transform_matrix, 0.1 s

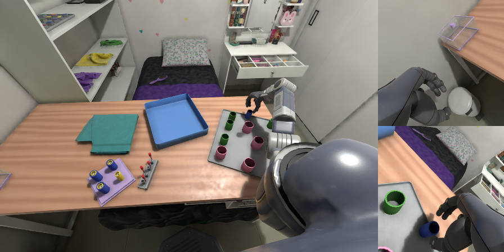R 522 -650 85, 0 0 -100, 98 -17 0, 41, tips 15 19 124, 24 75 126, 6 75 126, -10 40 66, -22 39 60. L 342 494 167, 0 0 -100, -61 -80 0, 29, tips 14 -25 124, 24 -69 125, 6 -69 125, -10 -40 66, -21 -39 60. Base. Head -26 49. Camera 103 -35 665, 59 -29 -75, -44 -90 0
right matrix: 0.173 0.985 -0.005 0.522 0.985 -0.173 -0.002 -0.650 -0.002 -0.004 -1.000 0.085; gripper: 0.041; thumb: 0.015 0.019 0.124; index: 0.024 0.075 0.126; middle: 0.006 0.075 0.126; ring: -0.010 0.040 0.066; little: -0.022 0.039 0.060
left matrix: 0.796 -0.606 0.000 0.342 -0.606 -0.796 -0.001 0.494 0.001 0.001 -1.000 0.167; gripper: 0.029; thumb: 0.014 -0.025 0.124; index: 0.024 -0.069 0.125; middle: 0.006 -0.069 0.125; ring: -0.010 -0.040 0.066; little: -0.021 -0.039 0.060
base: 0.000 0.000 0.000
head: -0.458 0.849

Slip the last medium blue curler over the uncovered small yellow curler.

right matrix: 0.172 0.985 -0.005 0.522 0.985 -0.172 -0.001 -0.651 -0.002 -0.005 -1.000 0.083; gripper: 0.042; middle: 0.006 0.076 0.125; little: -0.021 0.039 0.060
left matrix: 0.796 -0.606 0.000 0.342 -0.606 -0.796 -0.002 0.494 0.001 0.002 -1.000 0.167
